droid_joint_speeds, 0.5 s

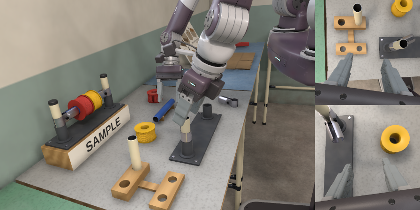R joints -17 57 5 88 -124 -33 -118, 503 52 128, 2 47 -88, 100 -6 -1, 58. L joints 36 32 0 129 74 23 49, 406 340 217, 39 -18 -90, -41 -91 1, 56. Torso joints 808. Base. Camera 341 853 476, 23 -88 -41, -97 -21 -10

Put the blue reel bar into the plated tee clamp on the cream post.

[0.30, 0.29, -0.03, -0.29, -0.17, 0.02, 0.13, 0.38, 0.00, 0.00, 0.00, 0.00, 0.00, 0.00, 0.00, 0.40, 0.000, 0.000, 0.000, 0.000]
